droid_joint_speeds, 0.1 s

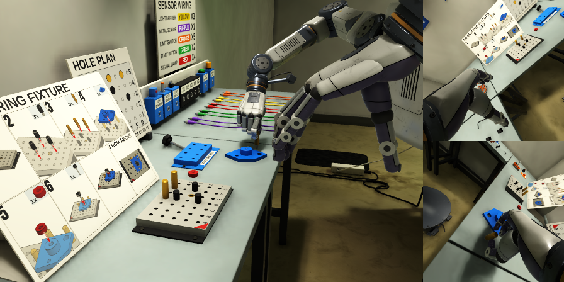R joints 34 100 -59 120 123 -43 -68, 351 -360 34, 0 0 -100, 37 93 0, 13, tips 17 27 107, 17 67 108, 6 43 74, -10 40 66, -21 39 60. L joints 45 101 -26 128 107 -63 4, 397 338 252, 0 0 -100, -87 50 0, 96, tips 15 12 123, 21 -106 124, 4 -106 125, -13 -107 122, -28 -104 102. Torso joints 680. Base. Camera 574 743 415, -7 -94 -33, -100 8 -1

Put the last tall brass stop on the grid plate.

[0.00, 0.00, 0.00, 0.00, 0.00, 0.00, 0.00, 0.94, 0.000, 0.000, 0.000, 0.000, 0.000, 0.000, 0.000, 0.000, 0.000, 0.000, 0.000, 0.000, 0.000, 0.000, 0.000, 0.00, 0.00, 0.00, 0.00, 0.00, 0.00, 0.00, 0.00, 0.000, 0.000, 0.000, 0.000, 0.000, 0.000, 0.000, 0.000, 0.000, 0.000, 0.000, 0.000, 0.000, 0.000, 0.000, 0.000, 0.000, 0.000, 0.00]
